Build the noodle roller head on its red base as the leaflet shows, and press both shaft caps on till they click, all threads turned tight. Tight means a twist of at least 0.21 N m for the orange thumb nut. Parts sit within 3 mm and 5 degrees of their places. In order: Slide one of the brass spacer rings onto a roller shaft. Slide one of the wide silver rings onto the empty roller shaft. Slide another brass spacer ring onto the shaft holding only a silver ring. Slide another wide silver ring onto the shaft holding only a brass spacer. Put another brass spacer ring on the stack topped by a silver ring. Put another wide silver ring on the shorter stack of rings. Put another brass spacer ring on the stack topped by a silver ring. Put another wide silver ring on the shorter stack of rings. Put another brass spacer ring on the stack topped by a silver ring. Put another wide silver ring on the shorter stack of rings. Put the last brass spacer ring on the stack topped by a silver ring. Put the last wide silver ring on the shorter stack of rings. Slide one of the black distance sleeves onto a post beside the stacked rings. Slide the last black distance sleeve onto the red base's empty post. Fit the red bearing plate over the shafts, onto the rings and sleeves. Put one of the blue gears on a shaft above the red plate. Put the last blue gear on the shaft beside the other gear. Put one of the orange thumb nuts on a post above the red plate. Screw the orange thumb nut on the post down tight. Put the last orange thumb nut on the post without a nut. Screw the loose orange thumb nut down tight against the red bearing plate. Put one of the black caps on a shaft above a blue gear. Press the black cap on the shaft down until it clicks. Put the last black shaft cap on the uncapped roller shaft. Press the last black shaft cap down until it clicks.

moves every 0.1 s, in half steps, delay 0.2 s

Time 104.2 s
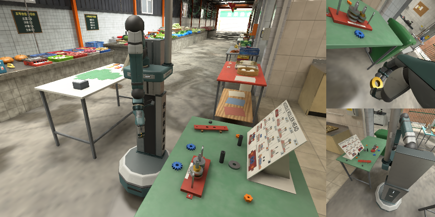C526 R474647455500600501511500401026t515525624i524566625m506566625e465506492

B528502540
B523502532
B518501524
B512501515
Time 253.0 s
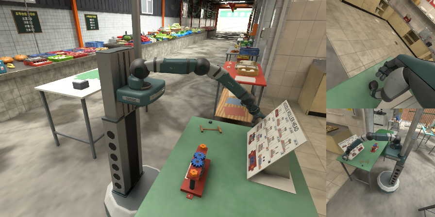C526 R656659495499600500600501497032t515524624i524570626m507570626e553560494

hold
hold
Rt500506500i500494500m500494500
Rt500511500m500489500
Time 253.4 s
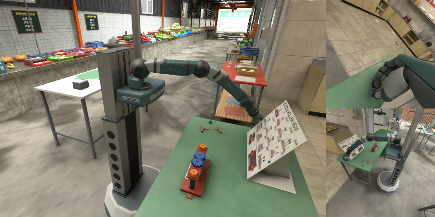C526 R656661495500600500600500497031t515524624i524570626m507570625e553561494

Rt500505500i500493500m500494500
Rt500504500i500493500m500494500
Rt500503499i500498499m500497499
Rt501508498i499497499m499495498
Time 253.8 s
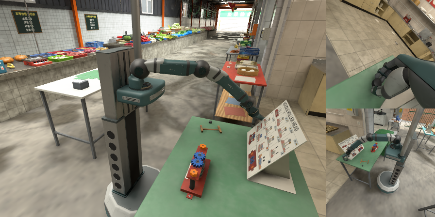C526 R656661495500600500600500497019t515529625i524563626m507563626e553561494

Rt501514496i499496498m499494497
Rt501514496i499495498
Rt501514496i499494498m500493497
hold
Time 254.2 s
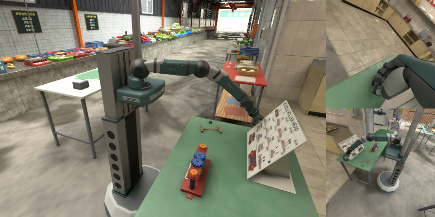C526 R655661495500600500600500497017t515530624i524562625m506562625e553561494

hold
hold
R500480500
R496456497
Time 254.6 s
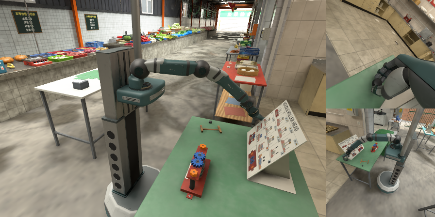C526 R655661495499600500600501497016t515531624i523562625m506562625e553561494

R485428495t500512497i500496499m500494498
R467414494t500509497i500497499m500495498
R443414490500502500500t500510497
R422426484500504502500t500512497i499496499m500494498
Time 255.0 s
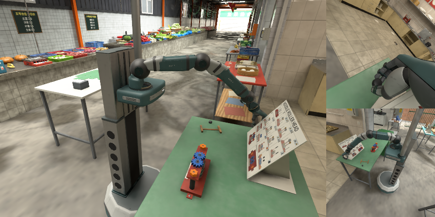C526 R652648494500600500600500497016t515531624i524562625m507562625e551545493

R408440478500504502500t500513497i499495499m500493498
R401452473500506502500t501513496
R399462464500508502500m499492497
R400468456500510502500
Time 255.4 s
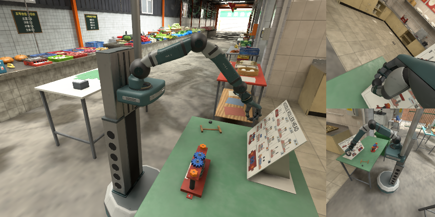C526 R634635490501600500600500494016t515531624i524562625m507563626e542520491

R404474445500512502500
R408480433500514502500
R414488424499516504500
R419494417499518504500
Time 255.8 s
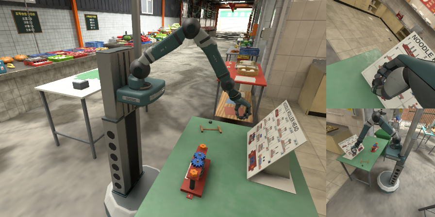C526 R613629479501600500599499485016t515531624i524562625m506562626e531506487

R424498410500522502500
R429502406500522500500
R429504404500522502500
R429504404500524502500
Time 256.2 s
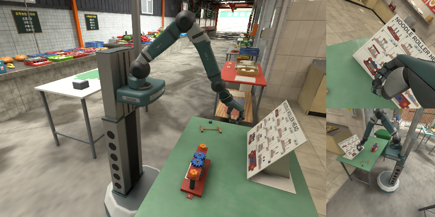C526 R599628464500600501596500473016t515531624i524562625m506562626e526501481

R427502406500524500500
R425502408500524500500
R423502407500526502500
R420504409500526502500
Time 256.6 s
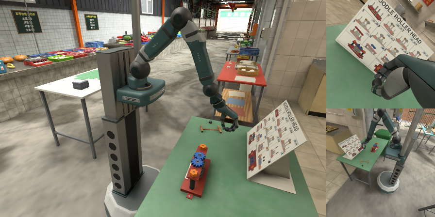C526 R582629443500600501589500455016t515531624i524562625m506562626e518498471

R418504411500526500500
R415504414500526500500
R413504416500526502500
R413502418500526502500
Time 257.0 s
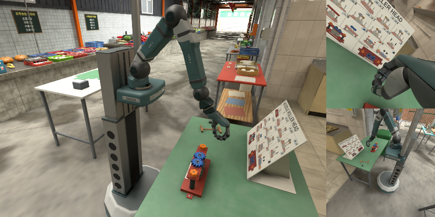C526 R566629426500600501579501438016t515531624i524562625m506562626e511497462

R414502422498526500500
R421504431498524500500
R436504446500518500500
R456502464500512502500
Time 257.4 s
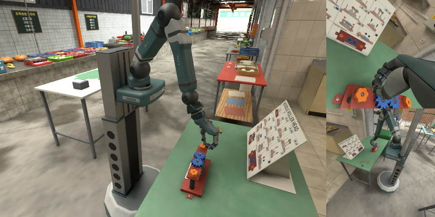C526 R550630412500600501567500426016t515531624i524562625m506562626e505496457

R475500479500506502500
hold
hold
Rt500513497
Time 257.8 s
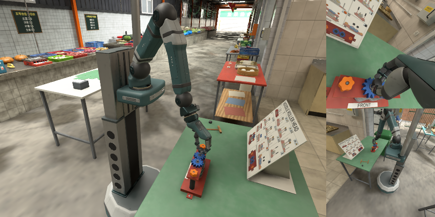C526 R543630406500600501561501421016t515531624i524562625m506562626e501496453

hold
hold
R500512500
R500522500t500510497i499496499m500494498
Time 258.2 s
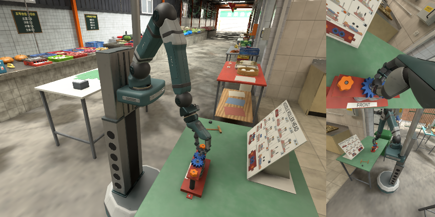C526 R543630406500600501561501421016t515531625i524562625m506562626e501496453

R500524500t500503499i500499500m500498499
R500520500t500499500i500501500m500501500
R500512500t500497500i500503500m500503500
Rt500496500i500505500m500505500
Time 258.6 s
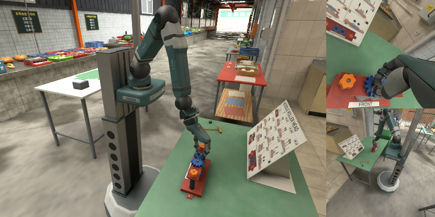C526 R543635406500600501561501421018t515530625i524563626m506563626e503499450

Rt500492500i500509500m500509500
Rt500494500i500507500m500507500
Ri500504500m500504500
R500496500t500499500
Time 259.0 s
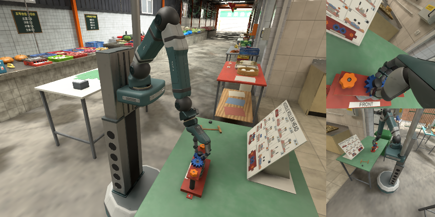C526 R543635406500600501561501421033t515523625i524571625m506571626e503500450

R500480500
R503470496
R511474486
R518488477m500499500
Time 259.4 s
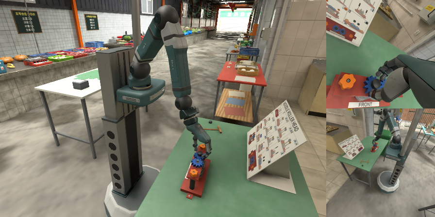C526 R543632406500600501561501421035t515522625i524572625m506572626e502497452

R519502475
R513514482
R507520493
R502518498
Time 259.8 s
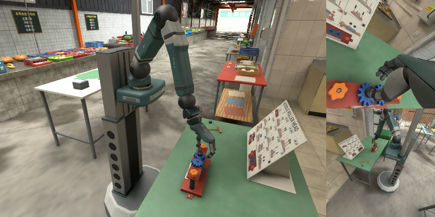C526 R546632401499600501561501421036t515520625i524572625m506571626e503499450

R500518500t501504500
R500514500t501505500
R500504500t501506499
R497496504t502507499
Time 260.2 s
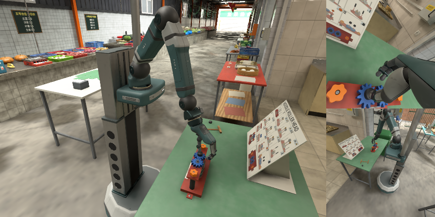C526 R546632401499600502561502421038t514518625i524572625m506571626e503499450

R489492514
R482494523
R482504523t500499500
R487514518
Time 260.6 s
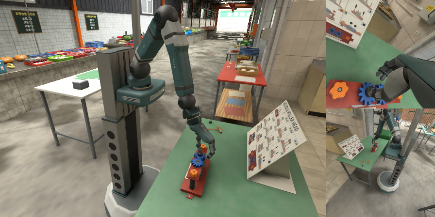C526 R544631403500600501561501421031t516525624i524572625m506571626e502498452

R492522509
R497522504
R500512500
hold
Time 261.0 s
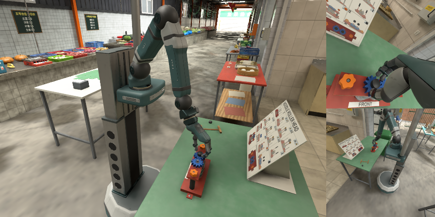C526 R542635406500600501561501421033t516523624i524572625m506571626e503499450

Rt499501501i500497500m500497500
Rt499511500i500488500m500488499
Rt500509500i500490500m500491499
Rt501511498i499495499m500494498
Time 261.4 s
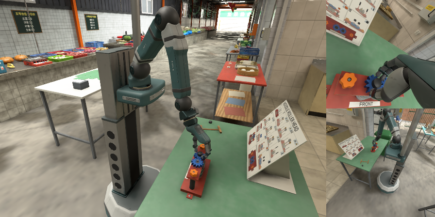C526 R542635406500600501561501421027t515525625i524568626m506567626e503500450

Rt502519494i498492497m500491496
Rt503524491i498489496m499489495
Rt503525490i498488496m499487495
R500498500
R500494498t502525490i498486495m500486494
hold
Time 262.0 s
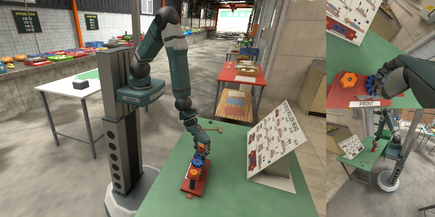C526 R542635406500600501561501421015t515532624i524563625m506563625e503500450

hold
Rt502524491i498488496m499487495
Rt502522491i498489496m499488495
Rt502521492i498490496m499489495
Rt502520493i498491497
R500500500t501518494i498492497m500491496
Rt500508498i499496499m500496499
Rt500499500i500501500m500501500
Rt500498500i500503500m500503500
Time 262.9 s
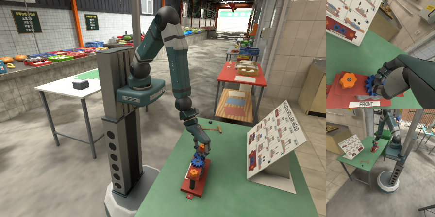C526 R543635406500600501561501421016t515531624i524563625m506562625e503500450

Rt500496500i500504500m500505500
Rt500492500i500509500m500509500
Ri500506500m500507500
Rt500496500
Rm501501500
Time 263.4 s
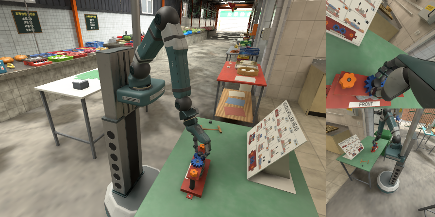C526 R542635406500600501561501421032t515523624i524571625m506571625e503499450

R501486504
R503466509500498500500t500501500i500499500m501499500
R510464526500494500500m500499500
R518476550500488500500
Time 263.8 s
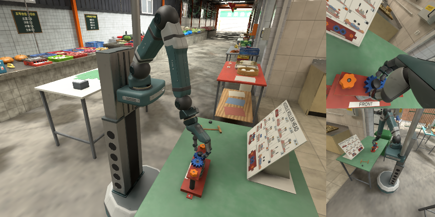C526 R543632407500600501562501421034t515522624i524571625m507572625e502497452

R528496574500482500500
R535512591500478500500
R537520600500476500500
R539522602500474500500
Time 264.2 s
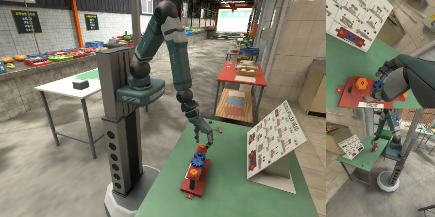C526 R548630421500600500571501429032t515523624i524570625m506571625e504494459

R541522605502474500500
R540524606502472500500
R540522606500472498500
R540522606500470498500
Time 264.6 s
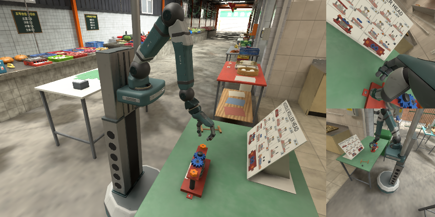C526 R555634441499600500583501445032t515523624i524570625m506571625e512496466

R540522606502470500500
R540522606502470500500
R540522606502470498500
R540522606500470498500
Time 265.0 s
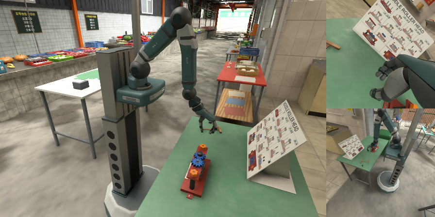C526 R563639463499600500593501464032t515523624i524570625m506571625e522499475

R538522608502470500500
R540522608502470500500
R540522608502472498500
R538522608502472498500
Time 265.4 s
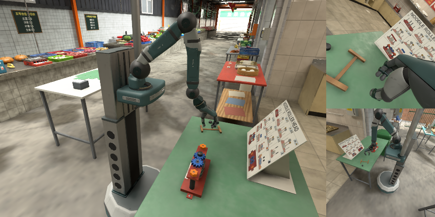C526 R571644484499600500599501485032t515523624i524570625m506571625e529504486

R538522608502474498500
R536522608502474500500
R535520603500476500500
R534518595500478498500
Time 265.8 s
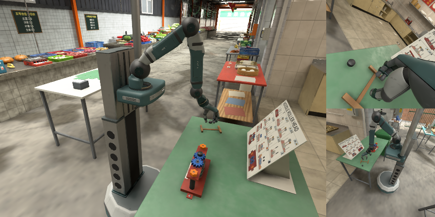C526 R579649505499600500600501505032t515523624i524570625m506571625e534509499

R527516578500484498500
R517512556502488500500
R509504532
R504500515
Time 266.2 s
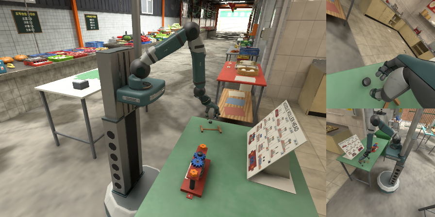C526 R585652521499600500598501518032t515523624i524570625m506571625e537514508

R501500504
hold
hold
R500508500
R500520500
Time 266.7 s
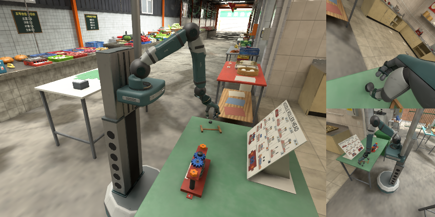C526 R586652523499600500598501518032t515523624i524570625m506571625e537514509

R500530500
R500536500
R498532498
R500524498
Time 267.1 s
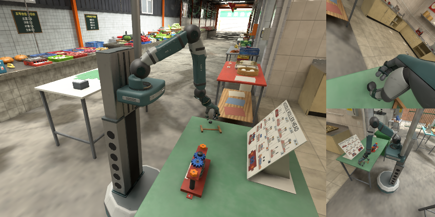C526 R586657523499600500598501518032t515523624i524570625m506571625e540519510

R500514500
hold
R498502500t500502500i500499500m500498500
Rt500509500i500492500m500491500
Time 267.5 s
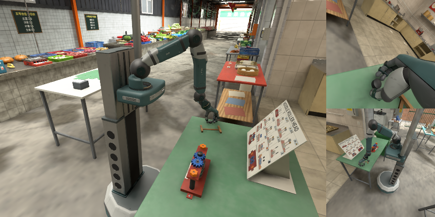C526 R586661523499600500598501518032t515523624i524570625m506570625e541522510

Rt501505499i499499500m500498499
Rt501511497i499496499m500496498
Rt501514496i499494498m500495498
Ri499494499
